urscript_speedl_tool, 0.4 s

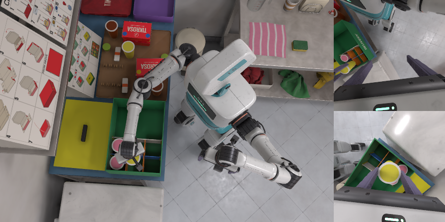R -128 1544 226, 0 100 1, -90 1 -44, 78. L 245 1342 167, 0 100 0, 92 0 -39, 128. Base. Camera 1836, 3 96 29, 100 -3 0

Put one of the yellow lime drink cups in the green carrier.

speedl(in_tool([0.015, 0.009, 0.013, 0.00, 0.00, 0.00]), a=5) # right
rq_move(111) # right
speedl(in_tool([0.000, 0.000, 0.000, 0.00, 0.00, 0.00]), a=5) # left
rq_move(0) # left
set_base([0.000, 0.000, 0.000])
